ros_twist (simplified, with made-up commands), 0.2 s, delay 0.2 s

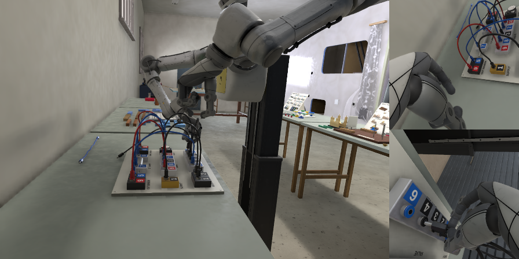R 253 10 106, 34 69 -64, -93 36 -11, 0, tips 18 44 123, 23 58 124, 7 49 68, -11 46 60. L 312 538 305, 0 0 -100, -71 70 0, 12, tips 16 -30 122, 18 -71 124, 7 -47 80, -11 -43 71. Base. Camera 418 1174 400, -16 -97 -20, -99 15 5

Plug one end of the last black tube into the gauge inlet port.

right_twist: {linear: {x: -0.002, y: 0.001, z: -0.011}, angular: {x: 0.00, y: 0.00, z: 0.00}}
right_gripper: {position: 0.000}
right_thumb: {thumb_x: 0.000, thumb_y: -0.007, thumb_z: 0.004}
right_index: {index_x: -0.004, index_y: 0.010, index_z: 0.005}
right_middle: {middle_x: 0.000, middle_y: 0.000, middle_z: 0.000}
right_ring: {ring_x: 0.000, ring_y: 0.000, ring_z: 0.000}
left_twist: {linear: {x: 0.001, y: 0.002, z: -0.001}, angular: {x: 0.00, y: 0.00, z: 0.00}}
left_gripper: {position: 0.013}
left_thumb: {thumb_x: 0.000, thumb_y: 0.000, thumb_z: 0.000}
left_index: {index_x: 0.000, index_y: 0.000, index_z: 0.000}
left_middle: {middle_x: 0.000, middle_y: 0.000, middle_z: 0.000}
left_ring: {ring_x: 0.000, ring_y: 0.000, ring_z: 0.000}
cmd_vel: {linear: {x: 0.000, y: 0.000}, angular: {z: 0.00}}
